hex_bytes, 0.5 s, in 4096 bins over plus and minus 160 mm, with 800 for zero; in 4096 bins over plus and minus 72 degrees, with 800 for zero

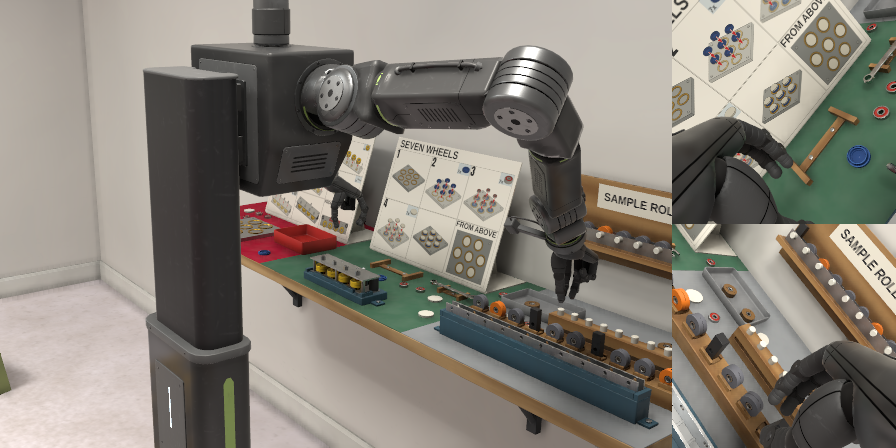R 396 488 1332, 0 100 0, 60 0 80, 16, tips 12 25 104, 20 54 105, 5 54 106, -8 33 55, -18 33 50. L 32 510 1869, 0 100 1, -92 1 -38, 46, tips 13 -10 105, 20 -68 105, 5 -68 105, -8 -33 55, -18 -32 50. Base. Camera 640, 0 27 96, 100 -1 0

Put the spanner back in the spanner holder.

800800800800800800CC080080080080080080080080080080080080080080080066592475A8047FE836702800800800800800800800800800800800800800800800800800800
